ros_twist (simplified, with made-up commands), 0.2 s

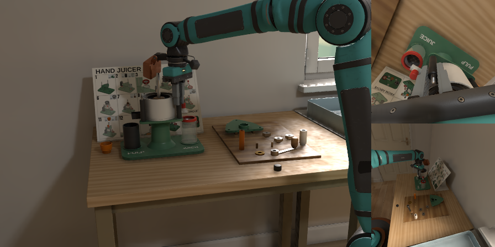R 628 380 184, 0 0 -100, -65 76 0, 16. Camera -672 712 505, 92 -25 -29, -27 -96 -3

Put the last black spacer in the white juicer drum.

twist: {linear: {x: -0.004, y: 0.003, z: 0.002}, angular: {x: 0.00, y: 0.00, z: 0.00}}
gripper: {position: 0.027}
